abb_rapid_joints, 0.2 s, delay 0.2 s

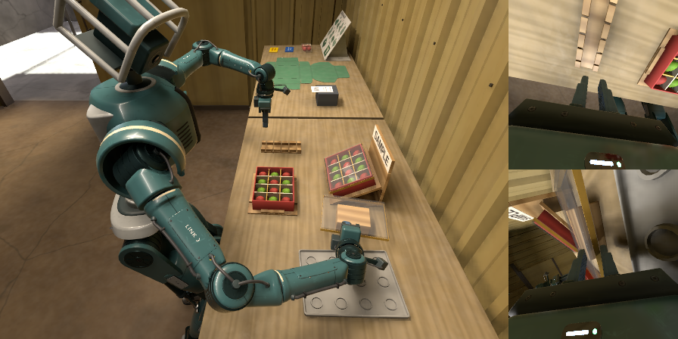R joints 41 48 -52 67 131 -53 2, 563 -229 43, 35 84 -42, -18 -38 -91, 26. L joints 96 65 -101 111 -89 84 -148, 419 297 140, -1 -1 -100, -24 -97 1, 20. Torso joints 413. Base. Camera 224 -758 746, 10 78 -62, 99 -16 -4
T_ROB_R: MoveAbsJ [40.9,47.7,-52.3,67.4,131.1,-52.8,2.4], vmax, fine, tool0;
T_ROB_R: g_MoveTo 26.1;
T_ROB_L: MoveAbsJ [96.4,64.6,-101.4,111.3,-89.0,83.7,-147.8], vmax, fine, tool0;
T_ROB_L: g_MoveTo 19.8;
Set_torso [412.9];
Set_base [0.0,0.0,0.0];

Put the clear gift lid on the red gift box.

T_ROB_R: MoveAbsJ [41.6,48.5,-52.6,68.8,130.4,-52.5,4.2], vmax, fine, tool0;
T_ROB_R: g_MoveTo 16.1;
T_ROB_L: MoveAbsJ [96.4,64.5,-101.4,111.2,-88.9,83.7,-147.8], vmax, fine, tool0;
Set_base [-0.1,0.2,0.0];
